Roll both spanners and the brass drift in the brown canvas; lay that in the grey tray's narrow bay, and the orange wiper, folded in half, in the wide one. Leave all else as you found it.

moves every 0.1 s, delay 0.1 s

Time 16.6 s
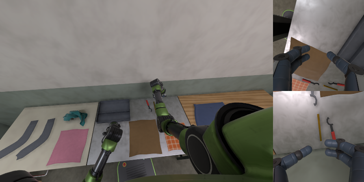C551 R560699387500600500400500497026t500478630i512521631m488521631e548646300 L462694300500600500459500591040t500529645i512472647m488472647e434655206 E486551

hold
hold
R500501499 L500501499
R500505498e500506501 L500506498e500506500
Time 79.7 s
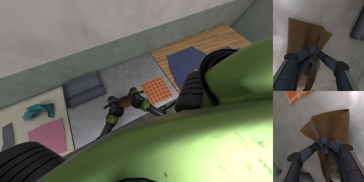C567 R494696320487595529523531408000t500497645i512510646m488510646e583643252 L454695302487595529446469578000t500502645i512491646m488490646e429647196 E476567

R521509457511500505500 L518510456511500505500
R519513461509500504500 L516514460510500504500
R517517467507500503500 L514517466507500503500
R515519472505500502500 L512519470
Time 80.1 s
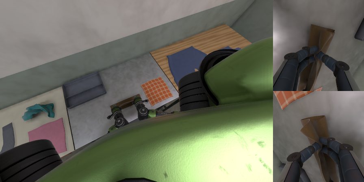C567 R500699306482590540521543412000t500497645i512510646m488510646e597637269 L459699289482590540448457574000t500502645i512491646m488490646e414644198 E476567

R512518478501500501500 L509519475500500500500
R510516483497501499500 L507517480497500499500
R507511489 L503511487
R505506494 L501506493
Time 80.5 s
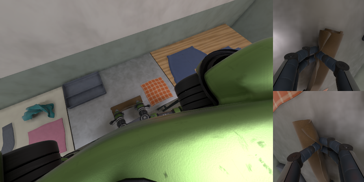C567 R503705300482590539520543412000t500497645i512510646m488510646e597637279 L462705282482590540448457574000t500502645i512491646m488490646e410643203 E476567

hold
R502501499
R502500500500500499500
hold
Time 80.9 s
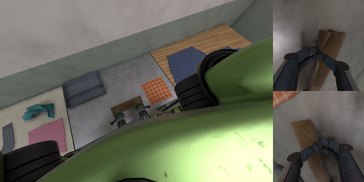C567 R503705299482591539520542411000t500497645i512510646m488510646e597637280 L463705281483590539448458574000t500502645i512491646m488490646e410643203 E476567

hold
Rt500518489i500486493m500485493 Lt500482489i500514493m500515493
Rt500503496i500496497m500496497 Lt500497496i500504497m500504497
Rt500486500i500508500m500508500 Lt500512500i500492500m500492500
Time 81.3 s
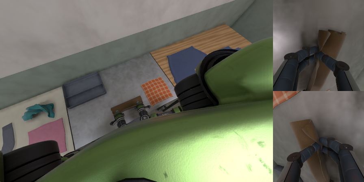C567 R503705299483591539521542411000t500497645i512510646m488510646e597637280 L463705281483590539448458574000t500503645i512491646m488490646e410643203 E476567

Rt500480501i500512501m500512501 Lt500519500i500488500m500488500
R501500500t500479501i500514501m500513501 Lt500522501i500486501m500487501
Rt500488501i500508501m500508501 L500499499500500499500t500514501i500491501m500492501
Rt500496500 Lt500506501i500496501
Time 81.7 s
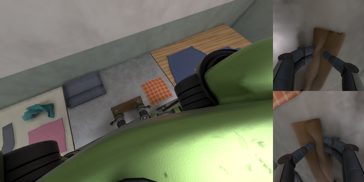C567 R503705299483591539521542411026t500478645i512521646m488521647e597637280 L462705281482590539448458574025t500521645i512479646m488479646e409643203 E476567

Lt500500501
R502499495499500499500t500501500 L502499495499500499500t500499500i500501500
R506498487497500498500 L506499487496500499500i500501500
R509494480493500497500 L509495481493500497500
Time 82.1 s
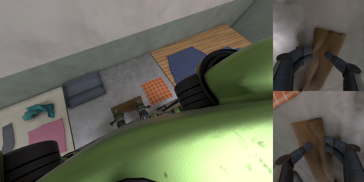C567 R504705299483591538521541411029t500476645i512522647m488522647e597637280 L463705280483591538447459575029t500523646i512478647m488478647e409643203 E476567

R510489477489500496500 L510489478489500496500
R507481483485500493500 L508481484486500494500
R500473494482499491500 L504472495482499492500
R491471506483494491500 L501471510483497492500
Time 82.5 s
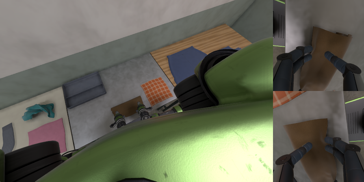C567 R507700292490597524523526406029t500477645i512522647m488522647e599635280 L466700274489596524445474580028t500523645i512478647m488478647e408642202 E476567

R483476515486488492500 L499475522485494492500
R478483521489482494500 L499484530489492494500
R474489525491478494500 L499490536491491494500
R473492527492478495500 L498493537492490495500
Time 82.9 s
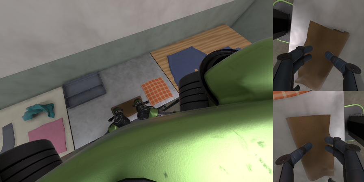C567 R501694296496600509537510408029t500477645i512522647m488522647e596638263 L466694281495599510439490578028t500523645i512478647m488478647e419645199 E476567

R474494526493479496500 L498494536492491496500
R480496521495483497500 L498495528494493497500
R488497512497489498500 L499497517496496498500
R495498505
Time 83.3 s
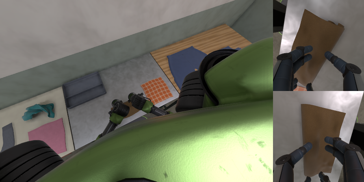C567 R493692304500600500558500419029t500477645i512522647m488522647e581644251 L465692291500600500431500572028t500523645i512478647m488478647e434650206 E476567

L501499501500499500500
L501500499
hold
hold
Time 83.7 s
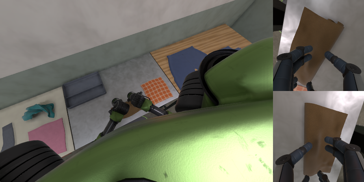C567 R493692304500600500559500419029t500477645i512522647m488522647e580645251 L465692292500600500430500572028t500523645i512478647m488478647e434650207 E476567

hold
hold
R499505502t500492500i500508500m500508500 L498504502t500508500i500492500m500492500
R498510505t500483500i500517500m500517500 L497509504t500517500i500483500m500484500
R497514508t500476500i500524500m500524500 L497514507t500524500i500476500m500476500
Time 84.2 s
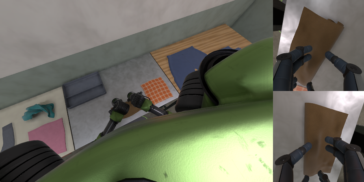C567 R493693305500600500559500419041t500470645i512528647m488528647e579645251 L465693293500600500430500572040t500529646i512472647m488472647e434650207 E476567

R496516508t500473500i500527500m500527500 L497516508t500527500i500472500m500473500
R497518507 L497519507
R498521505m500512499 L498521505m500488499
R499524503 L499524502500499500500
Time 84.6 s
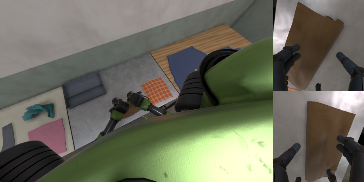C567 R492699307501600500559499419092t500445646i512554647m488554647e577646251 L464699295500600500430500572092t500555646i512446647m488446647e435651207 E476567

R499525501 L500525501
R500525500 L500525500
R500523499 L500523499
R500516499 L500516499
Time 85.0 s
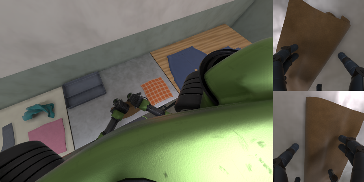C567 R492707308501600500559499419095t500444646i512555647m488556647e576646251 L464707295500600500430500571095t500556646i512445647m488444647e436651207 E476567

hold
hold
hold
Rt500503500i500498500m500496500 Lt500497500i500502500m500504500
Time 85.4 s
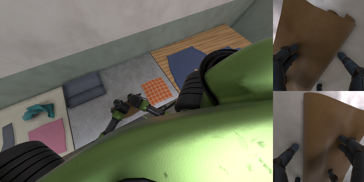C567 R492710308500600500559500419095t500444646i512555647m488556647e576646251 L464710295500600500430500571095t500556646i512444647m488444647e436651207 E476567

Rt500505500i500496500m500495500 Lt500495500i500504500m500505500
Rm500495500 Lm500505500
Rt500505500i500496500m500495500 Lt500495500i500504500m500505500
Rt500505500i500496500m500495500 Lt500495500i500505500m500505500
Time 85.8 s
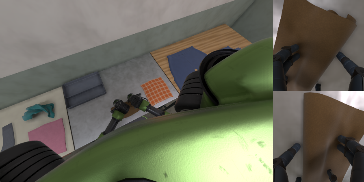C567 R492710308500600500559500419086t500448645i512552647m488551646e576646251 L464710295500600500430500571086t500551646i512447647m488449646e436651207 E476567

Rt500505500i500496500m500495500 Lt500495500m500505500
Rt500505500i500495500m500495500 Lt500495500i500505500m500505500
Rt500505500i500495500m500495500 Lt500495500i500505500m500505500
Rt500505500i500495500m500495500 Lt500495500i500505500m500505500
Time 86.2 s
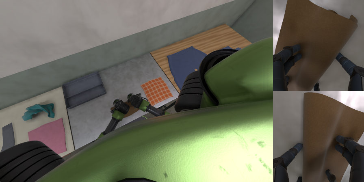C567 R492710308500600500559500419076t500454645i512548647m488545646e576646251 L464710295500600500430500571076t500546646i512452647m488454646e436651207 E476567

Rt500505500i500495500m500495500 Lt500495500i500505500m500505500
Rt500505500i500495500m500495500 Lt500495500i500505500m500505500
Rt500505500i500495500m500495500 Lt500495500i500505500m500505500
Rt500505500i500495500m500495500 Lt500495500i500505500m500505500
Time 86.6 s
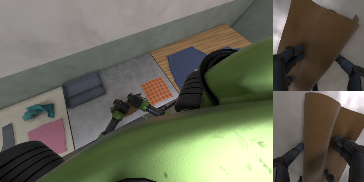C567 R492710308500600500559500419065t500460646i512543647m488540646e576646251 L464710295500600500430500571066t500540646i512457646m488458646e436651207 E476567

Rt500505500i500495500m500495500 Lt500495500i500505500m500505500
Rt500505500i500495500m500495500 Lt500495500i500505500m500505500
Rt500505500i500495500m500495500 Lt500495500i500505500m500505500
Rt500505500i500495500m500495500 Lt500495500i500505500m500505500
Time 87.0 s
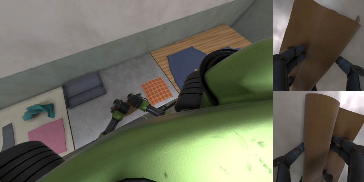C567 R492710308500600500559500419056t500464646i512539647m488536646e576646251 L464710295500600500430500571057t500536646i512461646m488462646e436651207 E476567

Rt500505500i500495500m500495500 Lt500495500i500505500m500505500
Rt500505500i500495500m500495500 Lt500495500i500505500m500505500
Rt500505500i500495500m500495500 Lt500494500i500505500m500505500
Rt500505500i500495500m500495500 Lt500494500i500505500m500505500
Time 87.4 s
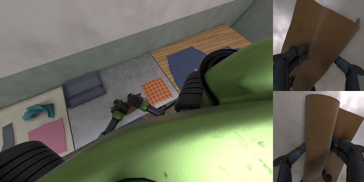C567 R492710308500600500559500419046t500470646i512533647m488531647e576646251 L464710295500600500430500571048t500530646i512465647m488466647e436651207 E476567

Rt500506500i500495500m500495500 Lt500494500i500505500m500505500
Rt500506500i500495500m500495500 Lt500494500i500505500m500505500
Rt500506500i500495500m500495500 Lt500494500i500505500m500505500
Rt500506500i500495500m500495500 Lt500493499i500505500
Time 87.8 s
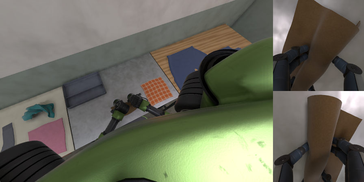C567 R492710308500600500559500419038t500474646i512530647m488526647e576646251 L464710295500600500430500571039t500525646i512470647m488467647e436651207 E476567

R500501500500499500500t500501499i500494500m500495500 Lt500493499i500505500
Rm500494500 Lt500493500i500505500m500501500
Ri500494500 Lt500494500i500505500
Ri500494499m500494499 Lt500494500i500506500
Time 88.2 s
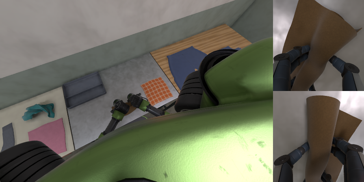C567 R491709308500600500560500420037t500471646i512527647m488523647e576646251 L464709295500600500430500571032t500519646i512473647m488467647e435651207 E476567

Rt500501499i500494499m500493499 Lt500493499
Ri500493499 Lt500497499i500507499
Rt500501500 Lt500494498i500505499m500504499
Rt500501500i500494500m500497500 Lt500490496i500509498m500508499
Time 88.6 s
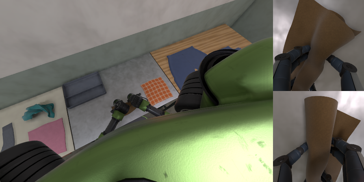C567 R491710308500600500560500420036t500469646i512524647m488521647e576646251 L464709295500600500430500571030t500517646i512473647m488467647e435651207 E476567

Rt500501500i500494500m500499500 Lt500486494i500512497m500511498
hold
Ri500498499m500498499 Lt500490496m500510498
Rt500507498i500495498m500495498 Lt500495498i500507498m500506499
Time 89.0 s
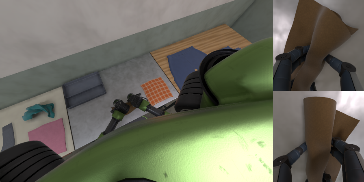C567 R491709308500600500560500420037t500467646i512522647m488520647e576646251 L464710295500600500430500571022t500512644i512476647m488469647e435651207 E476567

Rt500512497i500491497m500492497 Lt500497500i500505499m500504500
Rt500515496i500489497m500490497 Lm500504499
hold
R501500499 L499500500m500505499
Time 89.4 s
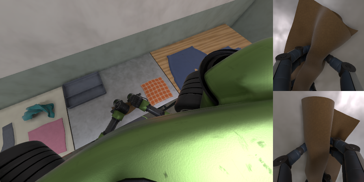C567 R491710308500600500560500420034t500470645i512521646m488518646e576646251 L464709295500600500430500571023t500512645i512475647m488469647e435651207 E476567

R501496499 L499497500
R501492499 L499492500
R500486500 L499487500
R500482500501500501500 L500482500501500500500t500495498i500506498m500506499
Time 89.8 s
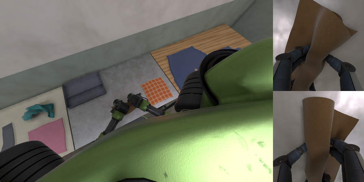C567 R492708308500600500560500420031t500471645i512520646m488517646e576646251 L464708295500600500430500571023t500512645i512477647m488469647e436651207 E476567

R499475500502500501500 L500475500502500501500t500494498i500506498m500507499
R499469501503500501500t500511497i500492497m500491497 L500468501503500501500t500493497i500507498
R499463501504500502500t500509498i500494498m500492497 L499463501503500502500m500508499
R499460501504500502500t500507499i500495499m500493498 L499461501504500502500t500492496i500507498m500509498
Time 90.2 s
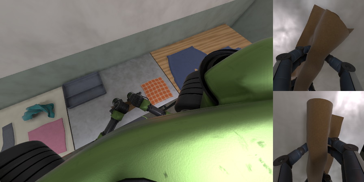C567 R491699308499600503559503420027t500473644i512517646m488517647e578645251 L464698296499600503430498571022t500512645i512477646m488470647e435650207 E476567

R499463501t500508498i500494498m500492497 L499464501t500491496i500508498
R499469501503500501500t500510498i500493498m500491497 L499469501503500501500t500490496i500509498m500510498
R500479500i500493498m500490497 L499480501
Rt500511497 L500489500
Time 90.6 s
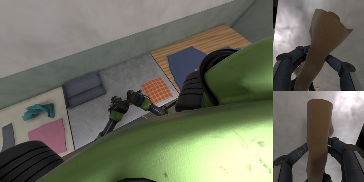C567 R491689309498600506559506420027t500473645i512517646m488518647e578645251 L463689296498600506430494572021t500512644i512478646m488470646e435651207 E476567

Ri500493498
hold
Ri500493498m500489496
hold
hold
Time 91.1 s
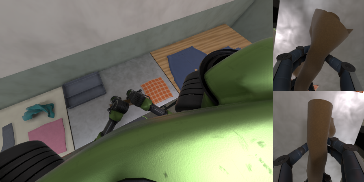C567 R491687309498600506559507420026t500474645i512516646m488517647e578645251 L464687296498600506430494572021t500512645i512478647m488470646e435651207 E476567

hold
hold
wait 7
B499502500
B499503500
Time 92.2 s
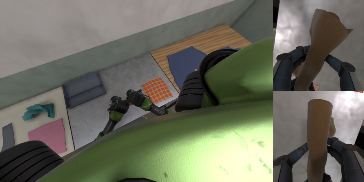C567 R491687309498600506559507420026t500474645i512516646m488517647e578645251 L464687296498600506430494572021t500511645i512478646m488470646e435651207 E476567

B498504500
B498504500
B497505500
R500499499 B497506500
